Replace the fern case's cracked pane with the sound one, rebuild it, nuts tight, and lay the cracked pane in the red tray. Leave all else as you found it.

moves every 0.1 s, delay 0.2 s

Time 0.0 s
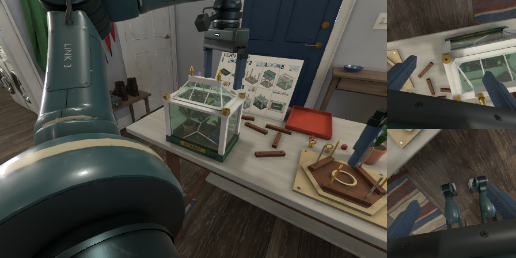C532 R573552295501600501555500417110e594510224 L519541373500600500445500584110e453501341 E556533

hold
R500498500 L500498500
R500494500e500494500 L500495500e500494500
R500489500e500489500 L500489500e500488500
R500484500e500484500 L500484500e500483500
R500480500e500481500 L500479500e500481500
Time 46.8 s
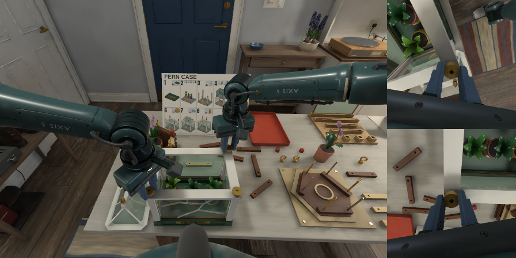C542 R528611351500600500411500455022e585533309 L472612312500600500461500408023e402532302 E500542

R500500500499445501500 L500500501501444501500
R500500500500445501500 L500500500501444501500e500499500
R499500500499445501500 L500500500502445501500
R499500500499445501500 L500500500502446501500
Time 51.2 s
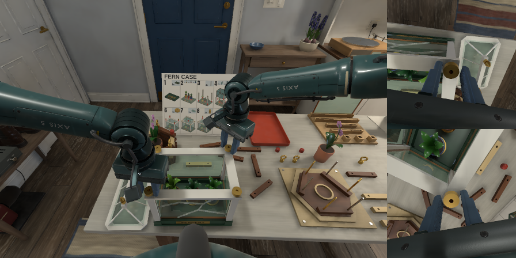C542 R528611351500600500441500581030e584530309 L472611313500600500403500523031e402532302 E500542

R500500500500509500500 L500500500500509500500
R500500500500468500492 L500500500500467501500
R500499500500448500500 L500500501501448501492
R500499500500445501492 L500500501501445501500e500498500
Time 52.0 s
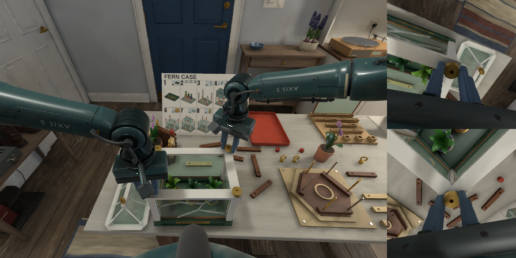C542 R528611351500600500407500536024e584531309 L472611313501600500406501467024e402532302 E500542

R500499500500445501500 L500499500501445502500e501498501
R500499500500445501500 L500499500501445502500
R500499500500445501500 L500499500501445501500
R499499500499445501500 L500499500501445501500e501498500
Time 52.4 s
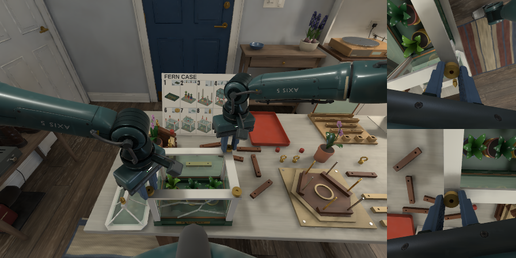C542 R528611351500600500411500455024e586533309 L472612313500600500461500408024e402532302 E500542

R499499500499445501500 L499499500501445501500
R500499500500445501500 L500499500502445501500
R500499500500445501500 L500499500502445501500
R500499500499445501500e500500500 L500499500501445501500e500498500
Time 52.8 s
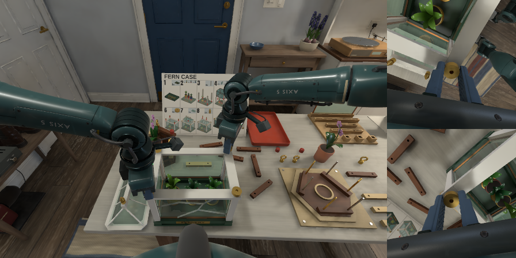C542 R528611351500600500473500404024e586536309 L472611312500600500542500409024e402532302 E500542

R500498500499445501500 L500499500501445502500
R500498500500445500500 L500499500501445502500
R500498500500445500500 L500499500501445501500
R500498500500445501500 L499499500501445501500e502497500
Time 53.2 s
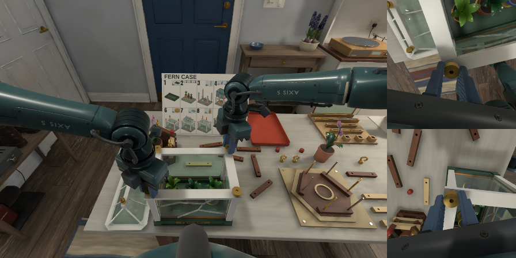C542 R528611351500600500544500410024e587536309 L472611312500600500592500460024e402532302 E500542

R500498500500445501500 L499499500501445502500
R500500500500445500500 L500499500501445502500
R500501500499444500500 L500500500501445501500
R500500500499445500500e498500501 L500500500501445501500
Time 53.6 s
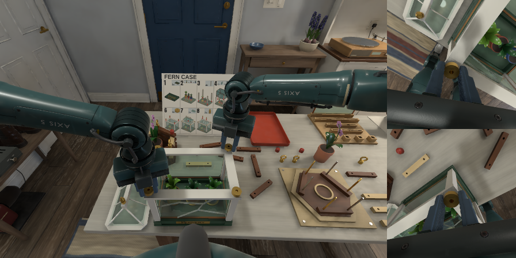C542 R528610351500600500596501473024e587538309 L472611313500600500591500541024e402532302 E500542

R500500500500445501500 L500500500501445501500
R500500500500449501500 L500500500501449501500
R500500500500468500500 L500500500501468500500
L500499500500489500500
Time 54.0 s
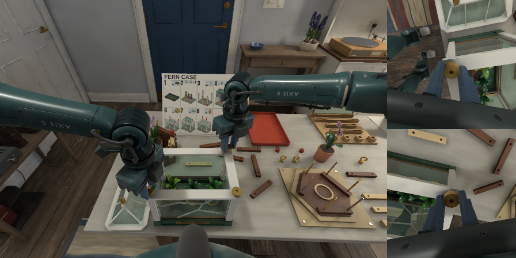C542 R528611351500600500580500560024e587539309 L472611313500600500523500597024e402533302 E500542

R500500500500498500500
L500500500500500500500
hold
R500499500 L500499500
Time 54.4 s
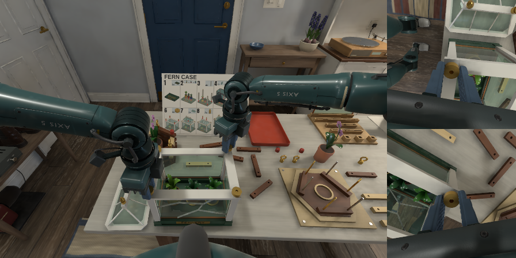C542 R528611351500600500573500568024e587539309 L472611313500600500513500599024e402533302 E500542

R500492500500502500500 L500493500500501500500
R501484499500506500500 L499487500500504500500e498489497
R506481494500522500500 L494487502500515500500
R512483487500540499500 L486492504499526500500
R521491479500549499500e524487486 L478500506499535499500
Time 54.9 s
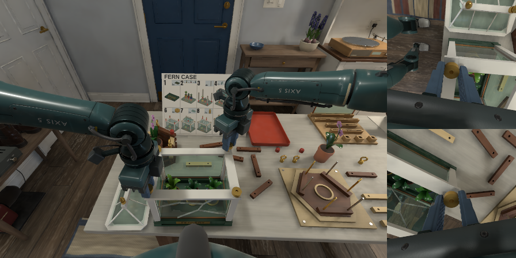C542 R528607351500600500576500565024e588538309 L472608313500600500516500599024e401531301 E500542

R527500473500552499500 L471508509499540499500
R528505471500553500500 L465516510499542499500
R527508473500552500500 L462520511499543500500e478510482
R524512476500552499500 L461522511500544500500e479508481
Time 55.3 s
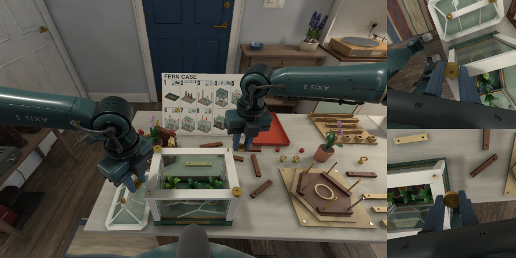C542 R536603343500600500600500502024e598533303 L463608316500600500561500580024e394531296 E500542

R521515478499552499500 L461522511500545499500e480508480
R518520481499553500500 L462522510499545499500e482509481
R515523484500553500500 L463523511499545499500e487509485
R512527487500553499500 L466525510500545499500e489509487
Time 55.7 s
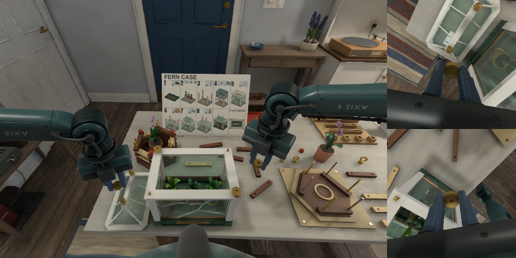C542 R548609331500600500564500423024e611535293 L444618321500600500598500517024e383537285 E500542

R510530490500553499500 L469527509500545499500e493509491
R507533493500552499500 L473530508500545499500e496509495
R505537495500552500500 L477532507499546500500e499512500
R502539498500552500500 L482535505499546500500
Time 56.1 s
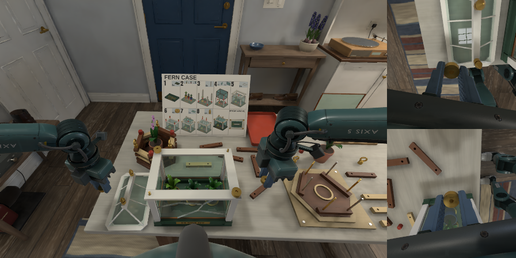C542 R553622326500600500490500401024e614541291 L430630326500600500588500452024e380541281 E500542

R500542499500553499500e493521506 L486537503500545499500e502520502
R500543499501553499500e491524506 L489536502500541499500
R500542499501552499500e492524504 L492533502500536499500
R500538499500547500500e492524503 L496528501500528499500
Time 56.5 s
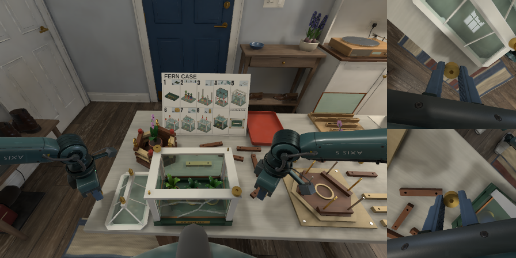C542 R554637325500600499428499430024e612548293 L423643328500600500545500411024e380547282 E500542

R500532500500538500500e492522502 L498523500500520500500
R500524500501522499500e494516501 L500516500500510500500
R500516500501508500500e495509501 L500511500500503500500e502509501
R500509500 L500507500e500509498
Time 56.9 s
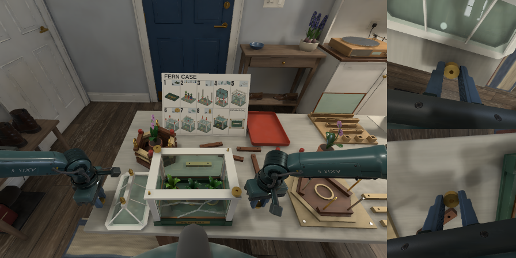C542 R554654325500600499400500492024e609559294 L421656328500600500503500400024e383553285 E500542

Le498506496
R500501499 L500501500
hold
hold
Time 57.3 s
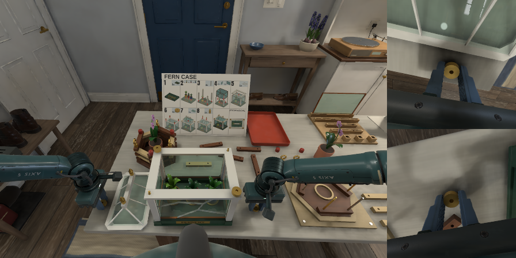C542 R554659325500600500400500500024e607561294 L421659329500600500500500400023e383556285 E500542

hold
R500500500500500500516 L500501500500500500517
hold
hold
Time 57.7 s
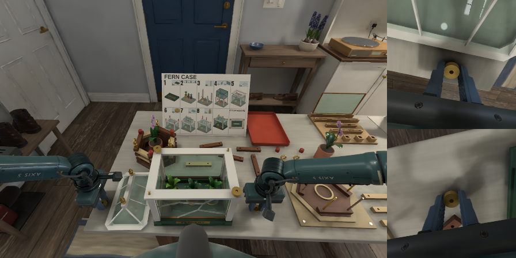C542 R554659325500600500400500499030e607561294 L421660329500600501500501400027e383556285 E500542

hold
R500495500500500500494 L500494500500500500494
R500487500500502500500 L500485500
R500478501500506500500 L500472500
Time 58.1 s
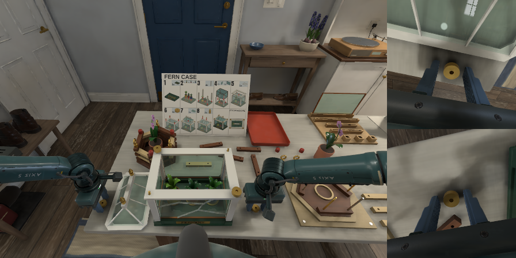C542 R554659325500600500400500499036e608561294 L421659329500600500500500400036e383556284 E500542

R500470501500512500500 L501460500
R499464500500517499500 L503453501499510499500
R498461500500520499500 L507451503499529499500
R496459499500523500500e507482496 L515454507499543499500e499480503
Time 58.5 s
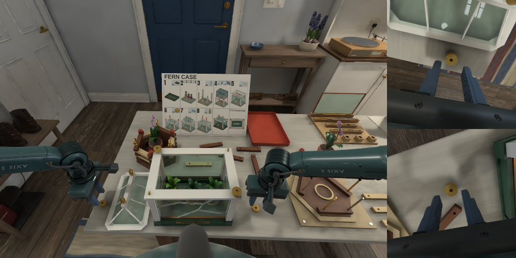C542 R554646325500600500401500516034e611556292 L421643329500600501494501400034e379549280 E500542

R494459498499524500500e505481498 L526460512499548499500e509482513
R491460497499524500500 L534466515499548499500e515485520
R487461495500524500500 L538471517499547499500
R483462493500525499500 L541474518499546499500
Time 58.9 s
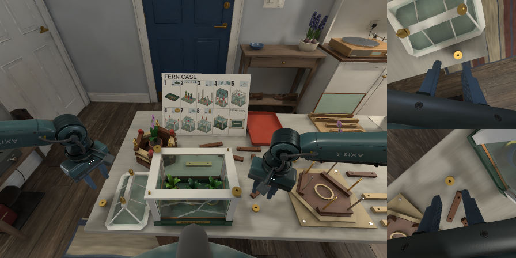C542 R551628324500600500413500550034e614548291 L431624333500600501432501427034e381541284 E500542

R479464492500525499500 L542475518499545499500
R475467491499524500500 L541475519499545499500
R473470489499524500500 L541475518500545499500e530488524
R473474489500523500500 L542474518500545499500
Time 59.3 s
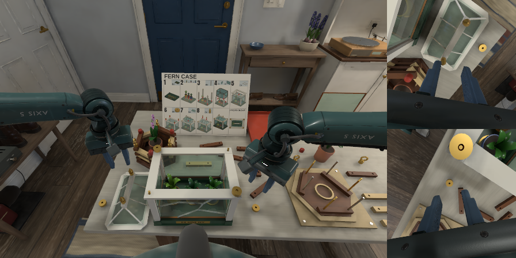C542 R544613321500600501434500575034e612544292 L447614340500600500402500479034e389538293 E500542

R474481489500523500500 L541474518500545499500
R477488491500522500500 L537482516499540499500
R481495492500519500500e485495511 L530494513499533499500
R487501494500514500500e491497507 L520503509500522500500
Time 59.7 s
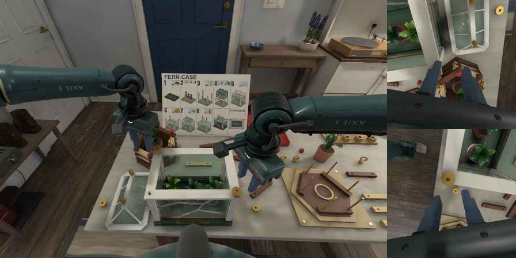C542 R531603315500600500468500595034e604539300 L467603348500600500414500550034e407534305 E500542

R494505497499508500500 L508507504501510500500
R499505500 L501507500
R500502500
L500501500
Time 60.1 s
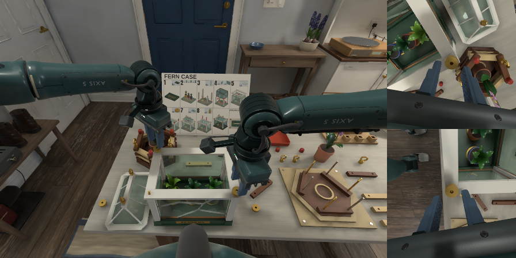C542 R528604314500600500481500598034e601538302 L472604350500600500426500567034e412535307 E500542

R500500500
hold
hold
R500508500500502500500 L500507500500502500500
R501516500500504500500 L500514500500503500500
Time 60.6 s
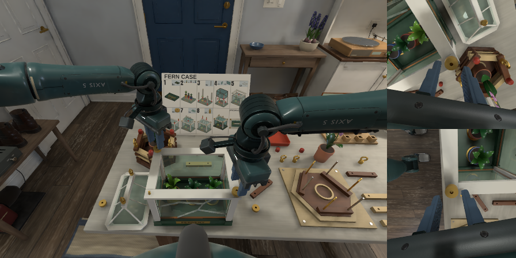C542 R528604314500600500481500598034e601539302 L472605350500600500426500567034e412535307 E500542

R501519500500504500500 L500517500500504500500
R501517500501504500500 L500515501500504500500
R500510500 L500509501
R500503500
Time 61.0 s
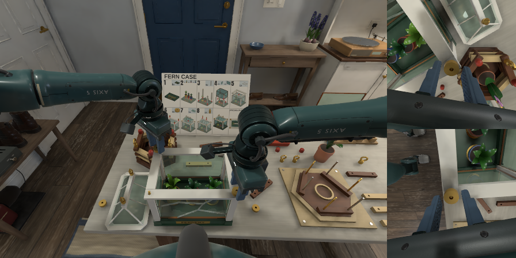C542 R528612314500600500487500599034e601543302 L472611350500600500429500571034e412539308 E500542

hold
R500500500500500500492 L500500499500500500492
hold
L500500500500500500492
R500500500500500500492 L500500501500500500492
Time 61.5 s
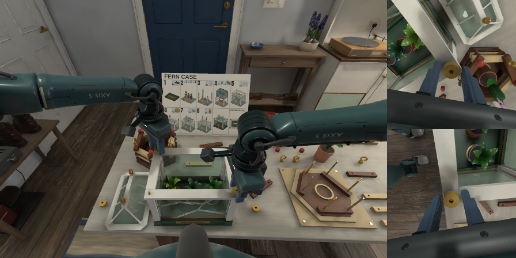C542 R528612314500600500487500599031e601543302 L472612350500600500430500571030e412539308 E500542

hold
L500500500
R500500500500496500500 L500500500500496500492
R500500500500477500492 L500500500500477500500e501495500
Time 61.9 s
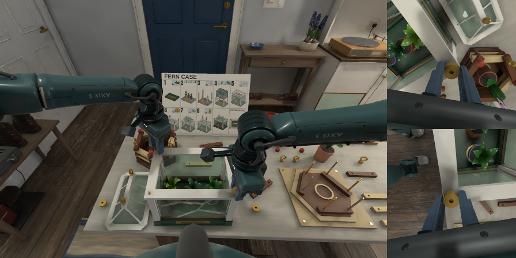C542 R528612314500600500488500599024e601543302 L472612350500600500430500571024e412539308 E500542

R500500500500456501500 L500499500501456501500
R500500500499447501500e500495500 L500499501501447501500
R500500500500445500500 L500499501501445501500
R500500500500445500500 L500499501501445502500
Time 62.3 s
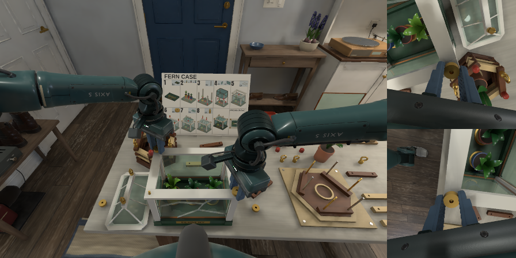C542 R528612314500600500446500584023e601542302 L472612350500600500406500534024e413538308 E500542

R500500500500445501500 L499499500501445502500
R500500500500445501500 L499499500501445502500
R500500500500445501500e500494500 L499499500501445502500
R500500500500445501500 L499499500501445502500
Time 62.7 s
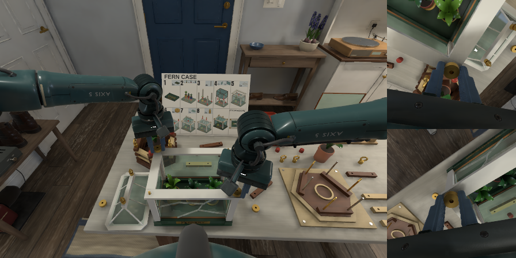C542 R528613314500600500401500517023e600542302 L472612350501600500412501453024e413537308 E500542

R500500500500445501500 L499499500501445502500
R500500500500445501500 L500499500501445502500e504494501
R500500499500445501500 L500499500501445501500
R500500499499445501500 L500499500501445501500
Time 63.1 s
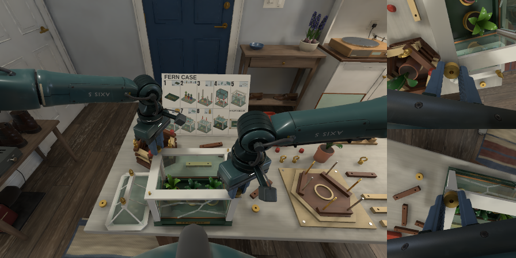C542 R528613314500600500421500438023e600540302 L472612350500600500475500403024e414536308 E500542

R499500500499445501500e500497500 L500499500501445501500
R499500500499445501500 L500499501501445501500e504494501
R500500500500445501500 L500499501501445501500
R500500500500445501500 L499499500501445502500
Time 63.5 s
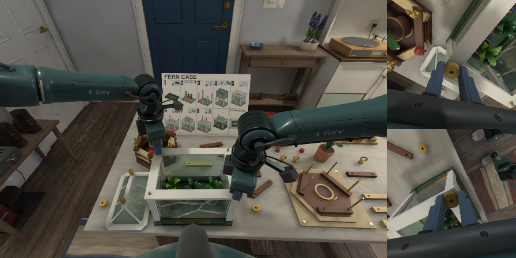C542 R528612314500600500493500400023e600538303 L472612350500600500555500416024e414533308 E500542

R500500499499445501500 L499499500502445502500
R500500500499445500500e498497501 L499499500502445502500
R500500500500445500500 L499499501501445502500
R500500500500445501500 L500499501501445502500
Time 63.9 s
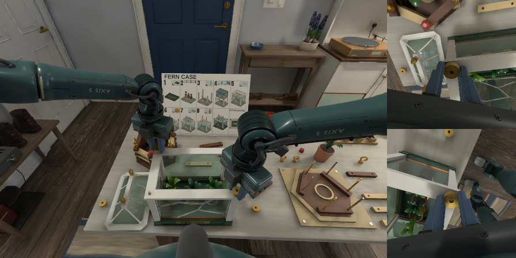C542 R528612314500600500561500421023e600539303 L472612350500600500597500474024e415532308 E500542

R500500500500445501500 L500499500501445502500e505491500
R500500500500445501500 L500499500501445502500
R500500500500445500500e498496501 L499499500500445501500
R500500500500445500500 L499499500500445501500
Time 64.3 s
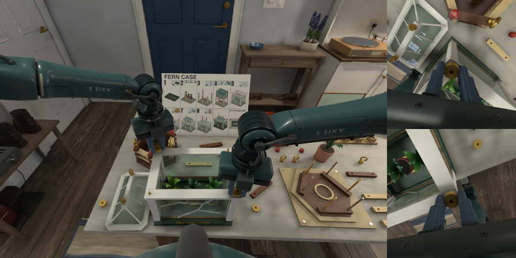C542 R528612314500600500600500502023e600538303 L472612350500600500578500562024e416529308 E500542

R500500500499445501500 L500499500501445502500
R500500500499445501500 L500499500501445502500
R500500500500449501500e499497500 L500499500501449501500
R499500499500468500500 L500499501500468500500
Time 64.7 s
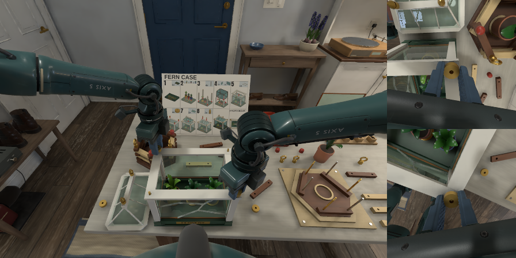C542 R528613314500600500566500575023e599537303 L472612350500600500506500600024e418527308 E500542

L500499501500489500500
R500500500499498501500
hold
hold
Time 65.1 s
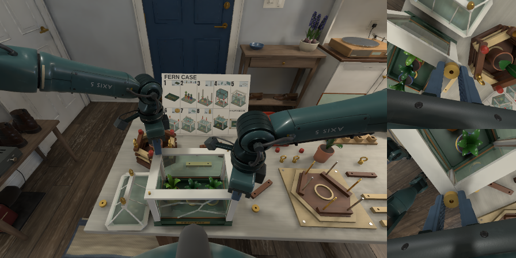C542 R528613314501600501532499595023e599536303 L472612350500600499468501595024e419526308 E500542

R499500499500523500510 L500499500500523500510
R500500499500547500508 L500499500500546499507
R500500500500555500500e499501500 L499500499500555499500
R500500500499555499500 L500501499499555499500
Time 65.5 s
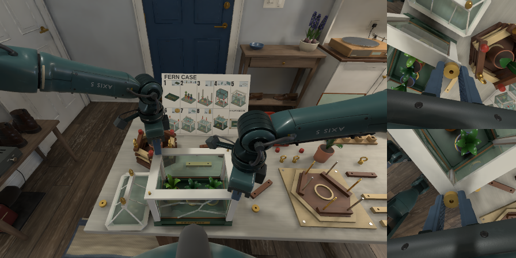C542 R528613314500600501553500585030e599537303 L472612350500600499491501600032e418527308 E500542

R500500500499555499500 L500501500499555500500e499504500
R500500500500555500500 L500500500499555499500
R500500500501555500500e502500499 L500500500499555499500
R500500500500555499500 L500501500499555499500
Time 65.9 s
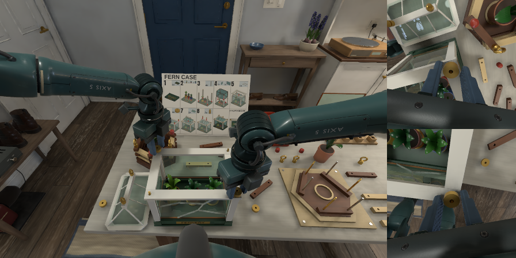C542 R528612314500600500599500517031e600538303 L472612350500600500568500573031e416529308 E500542

R500500500500555499500 L500500500499555499500
R500500500500555500500 L500500500500555499500
R500500500500555500500e502501499 L500500499500555499500
R500500500500555499500 L500500500499555499500e499503500
